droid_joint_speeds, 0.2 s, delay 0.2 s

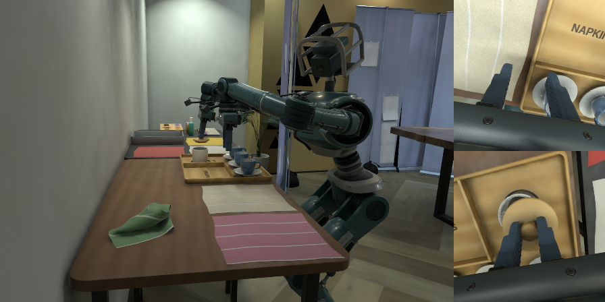R joints 94 34 -78 87 -96 98 -131, 541 -163 926, 17 0 -98, 6 -100 1, 20. L joints 101 40 -83 96 -80 103 -118, 465 174 945, -1 0 -100, 6 -100 0, 44. Torso joints 263. Base. Camera 620 1379 1185, -12 -97 -21, -99 12 2

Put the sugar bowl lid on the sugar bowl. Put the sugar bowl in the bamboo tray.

[-0.04, -0.03, -0.02, -0.01, -0.04, -0.05, 0.02, 0.99, 0.00, 0.00, 0.00, 0.00, 0.00, 0.00, 0.00, 0.60, 0.000, 0.000, 0.000, 0.00]
